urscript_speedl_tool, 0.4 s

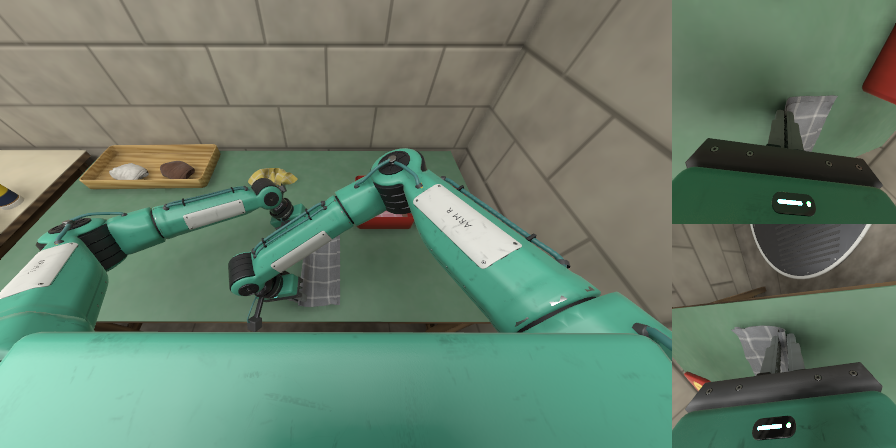R -102 643 199, 43 90 3, -90 43 0, 10. L -100 641 412, 43 90 -6, 90 -43 0, 2. Base. Head 0 54. Camera 665, 0 81 58, 100 0 0

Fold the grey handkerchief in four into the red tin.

speedl(in_tool([-0.001, 0.005, 0.002, 0.01, 0.00, 0.00]), a=5) # right
rq_move(234) # right
speedl(in_tool([0.000, -0.007, 0.001, -0.02, 0.00, 0.00]), a=5) # left
rq_move(215) # left
set_base([0.000, 0.000, 0.000])
set_head([0.00, 0.00])
